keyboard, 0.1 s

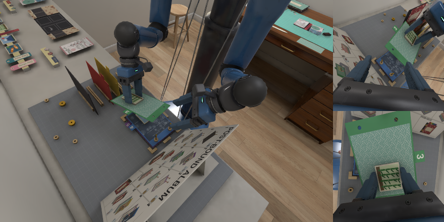R -87 511 412, 8 90 -43, -49 -34 -80, 55. L 70 444 295, -71 69 11, 10 -6 99, 81. Base. Camera 670, 7 82 57, 100 -8 0

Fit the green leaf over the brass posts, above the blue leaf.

R> d6 f14 w2 i5 e4 l2 x6 L> d6 f7 s6 k6 e1 l2 z13
